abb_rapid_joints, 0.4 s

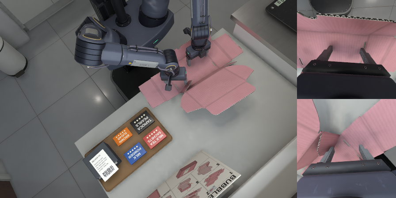R joints -2 49 29 103 -52 49 -73, 442 -21 38, 5 10 -99, -69 -72 -10, 80. L joints -13 37 -6 116 -30 33 27, 403 151 15, 0 0 -100, 13 99 0, 89. Torso joints 478. Base. Camera 821 -305 1051, -37 12 -92, 61 78 -14
T_ROB_R: MoveAbsJ [-1.7,49.0,29.4,103.2,-51.9,48.6,-73.0], vmax, fine, tool0;
T_ROB_R: g_MoveTo 79.8;
T_ROB_L: MoveAbsJ [-13.4,37.3,-6.3,116.0,-30.1,33.4,27.2], vmax, fine, tool0;
T_ROB_L: g_MoveTo 89.5;
Set_torso [478.0];
Set_base [0.0,0.0,0.0];

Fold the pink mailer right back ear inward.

T_ROB_R: MoveAbsJ [-2.5,50.1,29.2,101.7,-52.8,49.5,-74.5], vmax, fine, tool0;
T_ROB_R: g_MoveTo 80.0;
T_ROB_L: MoveAbsJ [-12.9,38.7,-6.6,116.0,-30.2,31.8,27.5], vmax, fine, tool0;
T_ROB_L: g_MoveTo 89.7;
Set_torso [477.1];
Set_base [0.0,-0.1,0.0];
